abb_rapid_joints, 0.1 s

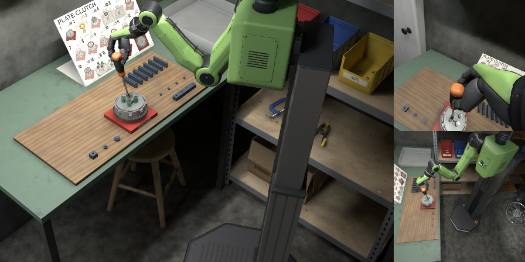R joints 21 3 119 -102 29, 541 -161 1171, 7 25 -97, 91 -41 -4, 23, tips 15 25 124, 23 65 125, 6 63 125, -11 43 56. Torso joints 928. Base. Camera -8 1325 2317, 12 -72 -69, -98 -20 4
MoveAbsJ [20.8,2.6,118.6,-102.0,29.1], vmax, fine, tool0;
g_MoveTo 23.3;
Set_thumb [15.3,25.5,124.2];
Set_index [23.2,64.8,125.1];
Set_middle [6.3,62.8,125.3];
Set_ring [-10.7,43.3,55.9];
Set_torso [927.6];
Set_base [0.0,0.0,0.0];

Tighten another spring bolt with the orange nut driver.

MoveAbsJ [20.6,2.5,118.6,-101.7,29.1], vmax, fine, tool0;
g_MoveTo 8.4;
Set_thumb [15.7,40.5,120.2];
Set_index [22.7,58.6,123.3];
Set_middle [6.6,55.1,122.0];
Set_ring [-10.8,43.4,55.9];
